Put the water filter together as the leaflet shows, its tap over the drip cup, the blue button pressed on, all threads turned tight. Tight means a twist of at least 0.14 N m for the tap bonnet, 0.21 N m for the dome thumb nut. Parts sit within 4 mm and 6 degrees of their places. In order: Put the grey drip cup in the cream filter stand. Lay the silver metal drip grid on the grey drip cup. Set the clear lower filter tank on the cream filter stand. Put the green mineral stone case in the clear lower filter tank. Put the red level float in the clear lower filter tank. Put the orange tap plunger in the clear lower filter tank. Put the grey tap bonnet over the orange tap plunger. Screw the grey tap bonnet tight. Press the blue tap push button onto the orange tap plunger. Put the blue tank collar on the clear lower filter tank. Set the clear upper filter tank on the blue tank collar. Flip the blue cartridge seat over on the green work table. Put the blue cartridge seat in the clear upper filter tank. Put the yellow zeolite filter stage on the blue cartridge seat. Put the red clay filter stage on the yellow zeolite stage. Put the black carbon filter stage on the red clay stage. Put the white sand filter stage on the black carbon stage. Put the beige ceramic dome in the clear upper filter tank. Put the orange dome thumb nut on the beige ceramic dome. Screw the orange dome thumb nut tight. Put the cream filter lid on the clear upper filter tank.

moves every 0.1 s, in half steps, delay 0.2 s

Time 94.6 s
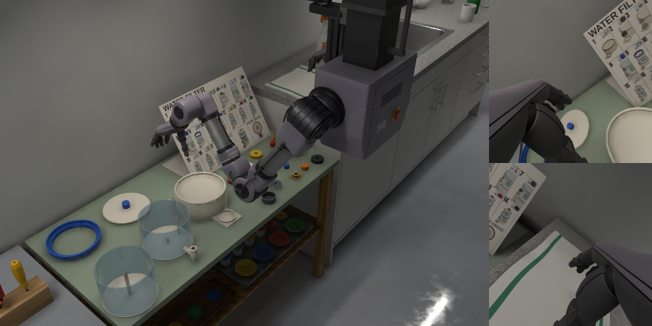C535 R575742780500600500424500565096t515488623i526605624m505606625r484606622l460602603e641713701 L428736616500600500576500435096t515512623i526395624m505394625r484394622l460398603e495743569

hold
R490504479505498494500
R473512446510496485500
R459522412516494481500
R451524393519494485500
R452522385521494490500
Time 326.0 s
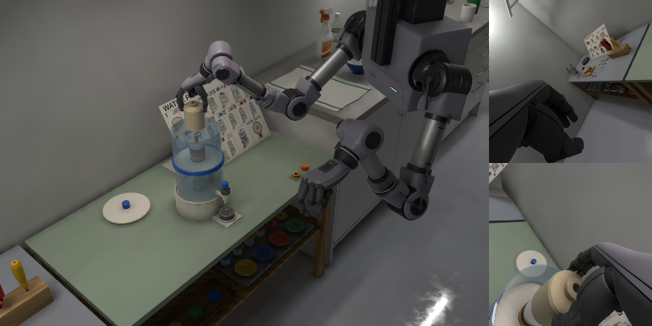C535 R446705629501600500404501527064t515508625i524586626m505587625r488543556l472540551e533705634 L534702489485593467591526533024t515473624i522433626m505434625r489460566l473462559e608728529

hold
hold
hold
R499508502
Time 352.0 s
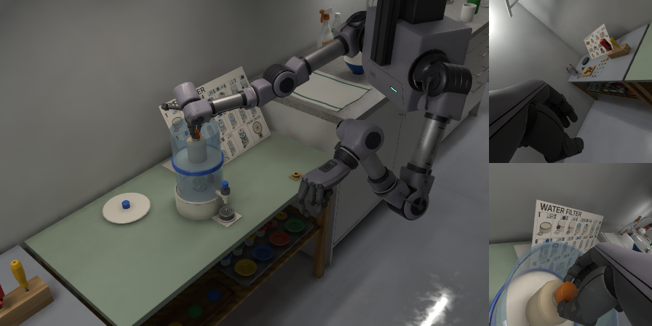C535 R445728629500600500508500600027t515526624i522568626m505568626r488543556l472540551e521681627 L534702489485593467591526533024t515473624i522433626m505434625r489460566l473462559e608728528

R500500500500400500500t500497500i500503500m500503500
R502500501500388500500m500502500
R504500502500384500500i500501500
R501498503499388502500m500501500r500498504l500499504
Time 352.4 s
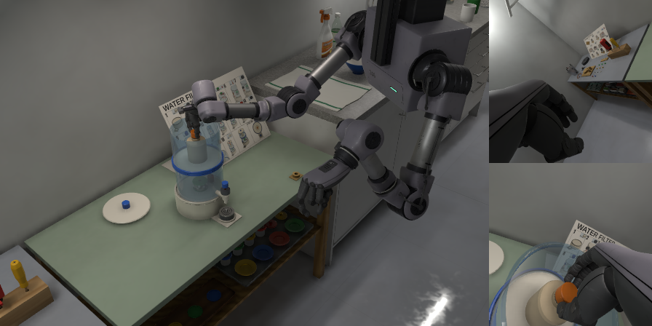C535 R445728630501600500450501587031t515524624i523570625m505570625r488543556l472540551e533702629 L534702489485593467591526533024t515473624i522433626m505434625r489460566l473462559e608728528

R499498502499386502500t500499500r500497506l501498505
R499498502500386500500r500498507l501498506
R499498502500384500500r500499506l500499504
R497498501498384499500r500499504l500499503
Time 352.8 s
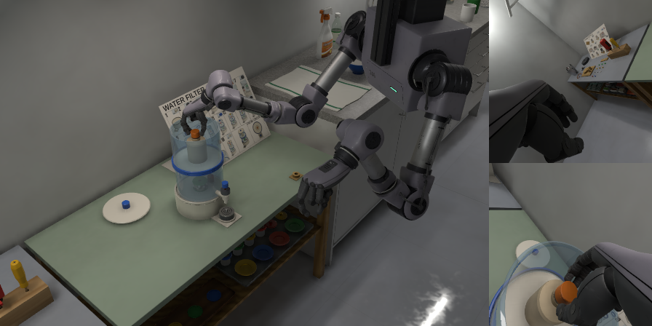C535 R446728630500600500403500524034t515522624i523571625m505571625r488541559l473539554e541715638 L534702489485593467591526533024t515473624i522433626m505434625r489460566l473462559e608728528

R498498499498386499500i500501500r500499503
R498498499498386499500l500500501
R499498502498386499500r500500501
R498498504496386498500
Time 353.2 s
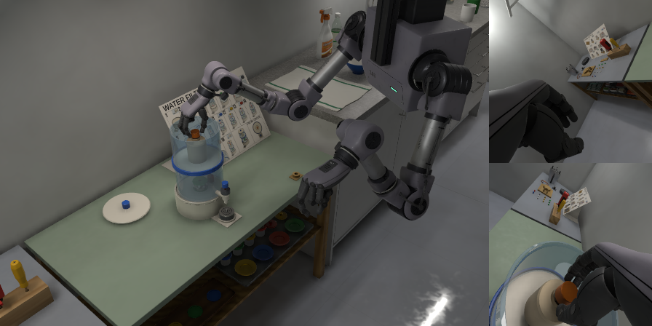C535 R445728630500600501417501445035t515522624i523571625m505572625r489540565l473537559e536715654 L534702489485593467591526533024t515473624i522433626m505434625r489460566l473462559e608728528

R497496501497386496500
R498496499497396496500
R498496499498416499500
R499500502500432500500
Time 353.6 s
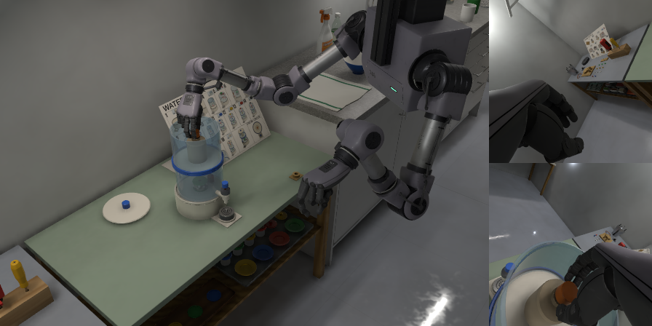C535 R445728630499600501482501402035t515522624i523572625m505572625r489540566l473538559e523702661 L534702489485593467591526533024t515473624i522433626m505434625r489460566l473462559e608728528

R500500500500440500500
R501496498500462500500
hold
hold
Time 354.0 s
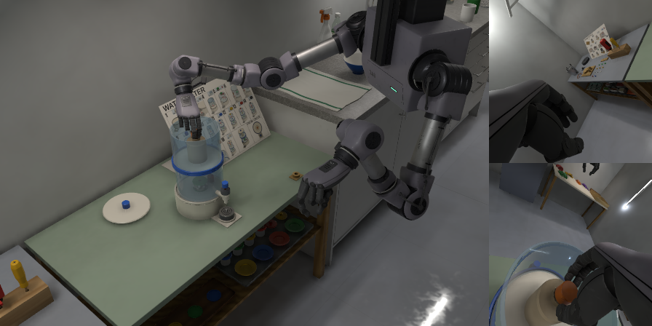C535 R445728630500600500534500406035t515522624i523572625m505572625r489540566l473538559e513683655 L534702489485593467591526533024t515473624i522433626m505434625r489460566l473462559e608728529

hold
R500500500500504500500t500501500i500499500m500499500
R500500500500510500500t500504500i500496500m500496500
R499502502500522500500
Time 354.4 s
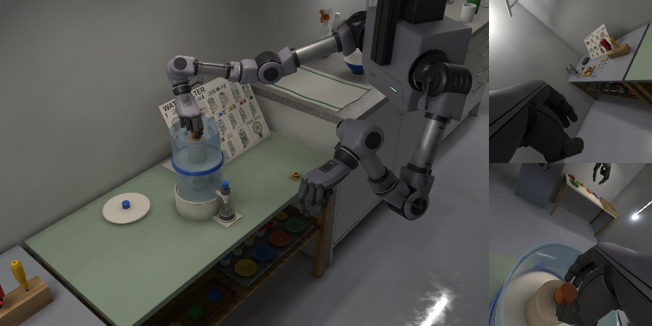C535 R445728630500600500541500409035t515522624i523572625m505572625r489540566l473538559e511679654 L534702489485593467591526533024t515473624i522433626m505434625r489460566l473462559e608728528

R499502502500536500500t500504500i500496500m500496500
R499502502500560500500t500504499i500499500m500499500
R503502499500582500500t502518495i499492498m500492497r500501498l500500498
R503502499500598500500t504531488i499485495m500486494r500500497
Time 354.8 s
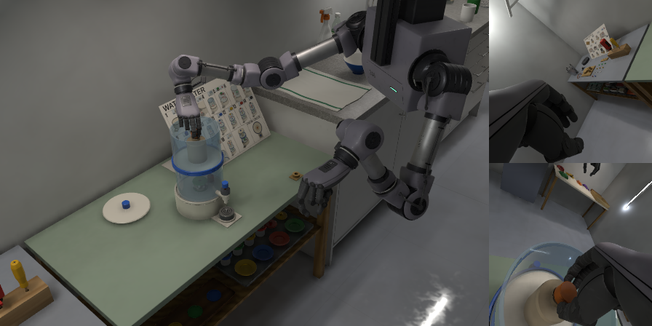C535 R445728630500600500527500404028t515525624i522569625m505568625r489540566l473538559e514687657 L534702489485593467591526533024t515473624i522433626m505434625r489460566l473462559e608728528

R503500499498606499500t505533487i499483495m500485494r500500497l500500497
R501500498498610499500t505530488r500500497
R501498498499610502500t505528490i499485496m500488496r500500497l500500498
R499498497502612501500t504524492i499487497m500490497r500500497l500500498
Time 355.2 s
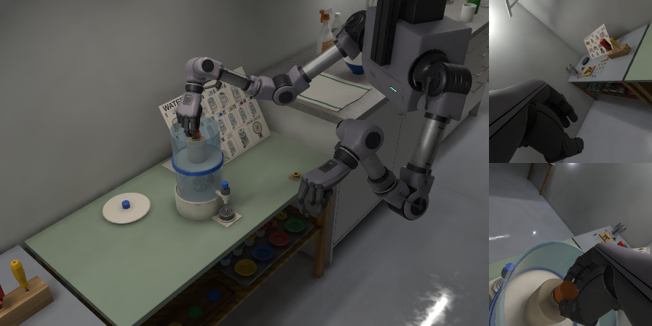C535 R445728630500600501462501408022t514529623i522567625m505565624r489540563l473538557e527707662 L534702489485593467591526533024t515473624i522433626m505434625r489460566l473462559e608728528

R499500497500612500500t504518494i499490497m500492497r500500497l500500498
R497500496502610501500t503512496i499493498m500495498r500501497l500501498
R499500497502612501500t502508498i500495499m500497499r500501497l500501498
R497500496503612499500t501506499i500497500m500499500l500501498
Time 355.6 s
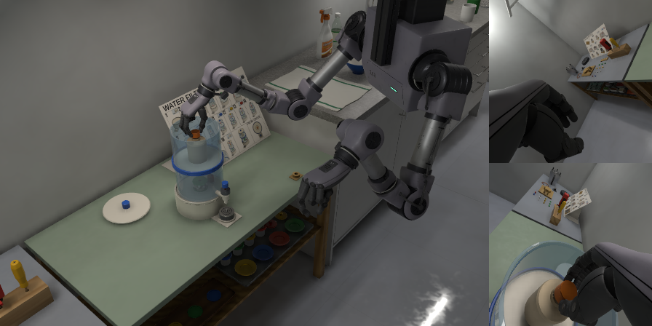C535 R446728630501600499408500462023t514529624i522567625m505565625r489540560l473538554e538716652 L534702489485593467591526533024t515473624i522433626m505434625r489460566l473462559e608728528

R497500496503612499500t502508499i500496500r500501498l500501498
R497500496503614499500t502511497i500495498m500498499
R499500497503612499500t502511498i500496499r500502499l500501499
R497500496503610499500t502509498i500497499m500499499
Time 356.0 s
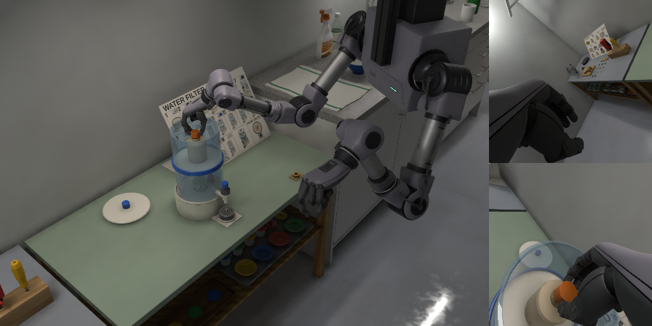C535 R446728630500600499408501539025t514527624i522567625m505565625r488541557l473539552e540713636 L534702489485593467591526533024t515473624i522433626m505434625r489460566l473462559e608728529

R496498498503612499500t503511497i500495499m500497499
R496498498503598499500t503514496i499493498m500495499
R498498499503574499500t503515496
R500498500501558498500t503515496i499492498m500494498
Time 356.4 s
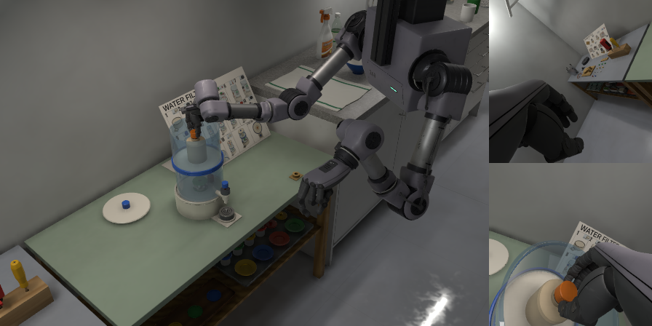C535 R445728629499600499464501593024t514527624i522567625m505566624r488543556l472540551e531699629 L534702489485593467591526533024t515473624i522433626m505434625r489460566l473462559e608728529

R499498502501556498500
R499498502501542498500t503514496m500495498
R501498503501522498500
hold
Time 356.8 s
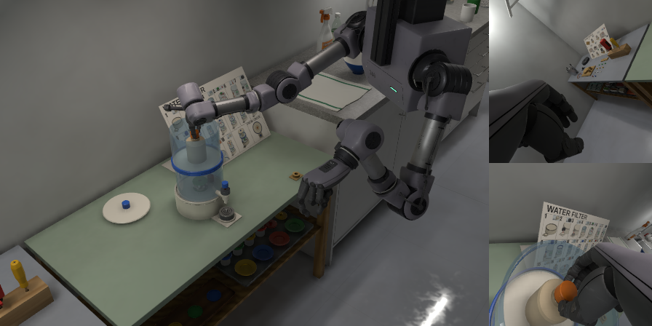C535 R445728629499600500509500600023t514528624i522567625m505565624r488543556l472540551e521681627 L534702489485593467591526533024t515473624i522433626m505434625r489460566l473462559e608728528

hold
R500498500500498500500t502513497i499493499m500496499
R500498500500490500500t501506499i500497500m500498500
R500498500500476500500t499500500i500500499m500500499
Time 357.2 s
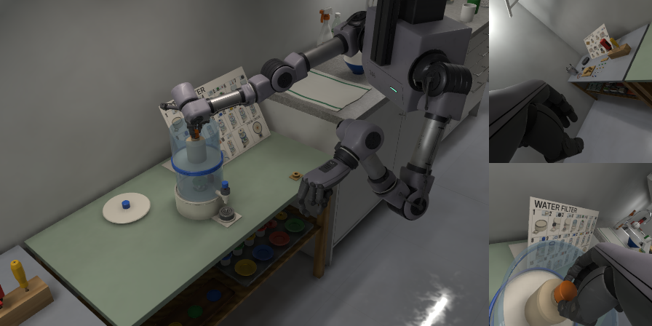C535 R445728630500600500519500598023t515528624i522567625m505565624r488543556l472540551e518674626 L534702489485593467591526533024t515473624i522433626m505434625r489460566l473462559e608728528

R500500500500452500500t500499500i500500499m500500499
R500500500500432500500i500501500m500501500
R500500500500418500500t500499500m500501500
R498498499500404500500t500498500i500501500m500502500
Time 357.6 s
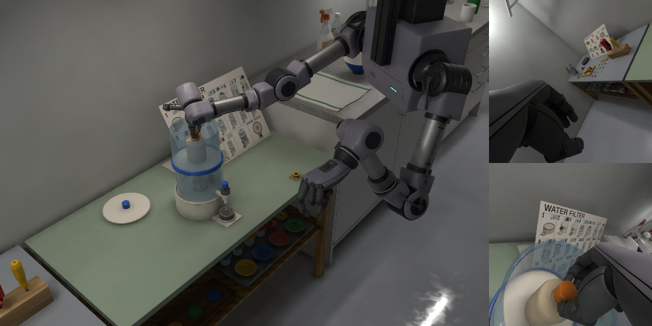C535 R445728629500600500502500600026t515527624i522569625m505566624r488543556l472540551e523685627 L534702489485593467591526533024t515473624i522433626m505434625r489460566l473462559e608728528

R500498500500390500500t500497500i500502500m500503500
R500498500500386500500
R499500502501384503500t500499500i500501500m500502500
R499498502501386503500i500499500m500500499
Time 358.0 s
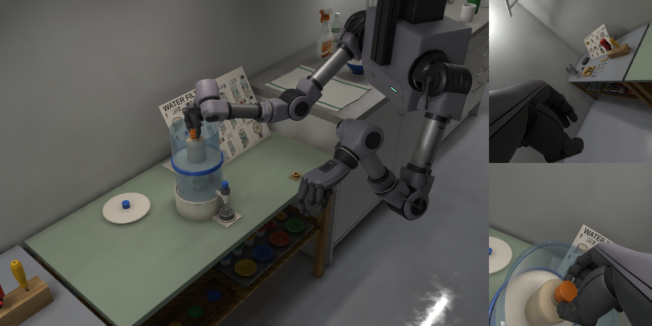C535 R445728629501600499440501580030t515525624i523571625m505569625r488543556l472540551e535705630 L534702489485593467591526533024t515473624i522433626m505434625r489460566l473462559e608728528

R499498502500384500500m500501500r500499501l500500501
R499498502500386500500t500499500i500499500r500498504l500499504
R499498502498384499500i500501500r500499505l500499504
R499500502498386499500m500501501r500499505l500499505
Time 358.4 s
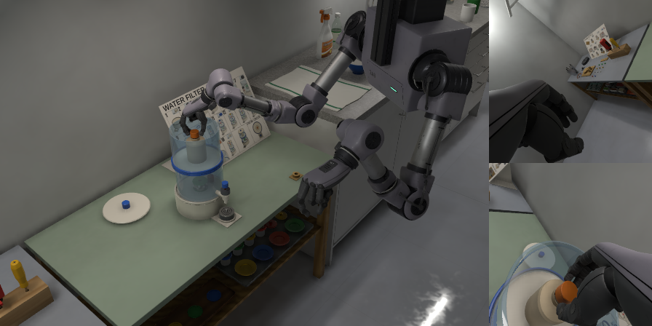C535 R445728630500600501401500511032t515524624i523571625m505570624r488543556l472540551e541715640 L534702489485593467591526533024t515473624i522433626m505434625r489460566l473462559e608728528

R497498501498384499500t500499500r500499505l500499504
R497498501498384499500r500499505l500499504
R499498502499386497500r500499504
R499498502499386497500
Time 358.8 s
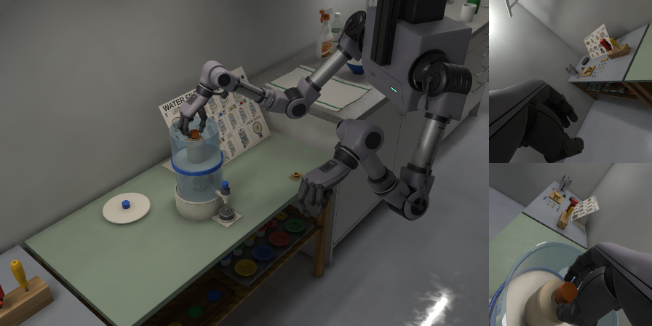C535 R445728630499600501424500435034t515523624i523572625m505571625r489541562l473539557e534714657 L534702489485593467591526533024t515473624i522433626m505434625r489460566l473462559e608728528

R499496502497390496500
R497496501496414498500
R499498502498434499500
R500500500500444500500
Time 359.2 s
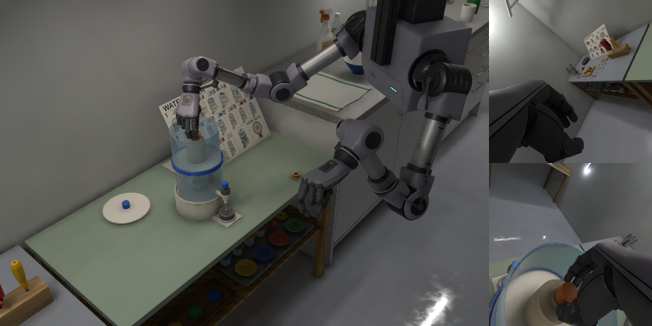C535 R445728630500600501494501400034t515522624i523572625m505572625r489540566l473538559e521698660 L534702489485593467591526533024t515473624i522433626m505434625r489460566l473462559e608728528

R501498498500450500500
R501498498500468500500
hold
hold
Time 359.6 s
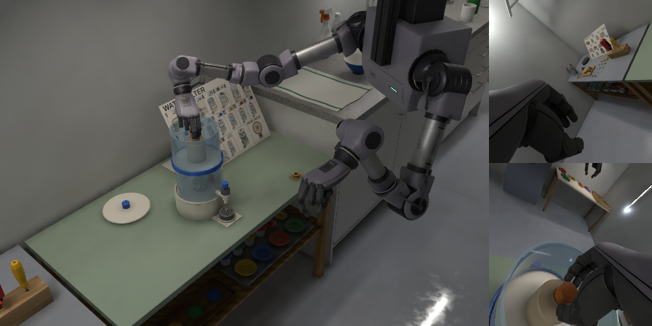C535 R445728630500600499536499407034t515522624i523572625m505572625r489540566l473538559e512680655 L534702489485593467591526533024t515473624i522433626m505434625r489460566l473462559e608728529

hold
R498500499502504501500t500501500i500498500m500498500
R500500500502510501500t500504500i500495500m500495500
R500502500500522500500
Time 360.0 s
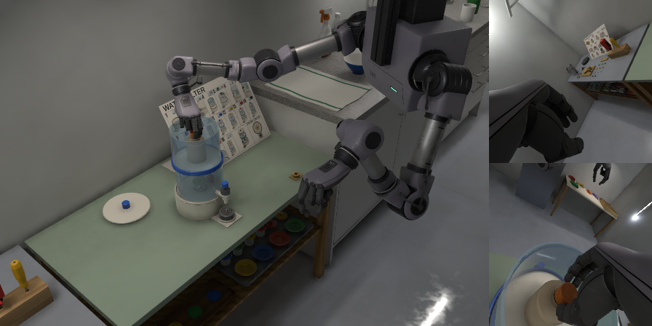C535 R445728630500600499541500409034t515522624i523572625m505572625r489540566l473538559e511677654 L534702489485593467591526533024t515473624i522433626m505434625r489460566l473462559e608728528

R499500502500536500500t500504500
R499500502500560500500t501509498i500496499m500496498r500500499
R502502501500580500500t502521494i499489497m500490496r500500497l500500497
R504502500498594499500t504529489i499484495m500487494
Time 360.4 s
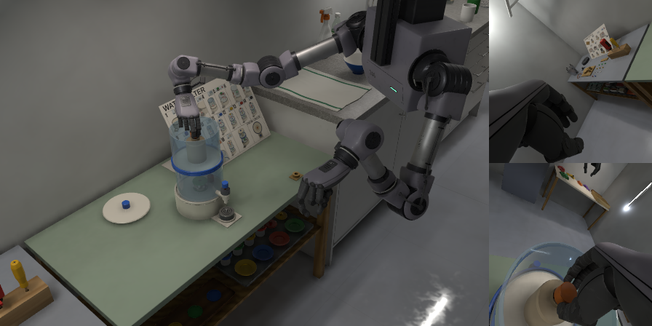C535 R444728630500600500527500404028t515525624i522568626m505567626r489540566l473538559e514686656 L534702489485593467591526533024t515473624i522433626m505434625r489460566l473462559e608728528

R503500499498604499500t504525492i499486496m500489496r500500497
R501500498500610500500m500488496r500500497l500500498
R501498498500612500500t504521494m500490497l500500498
R501498498499612502500t504518495i499490498m500492498r500500497l500500498
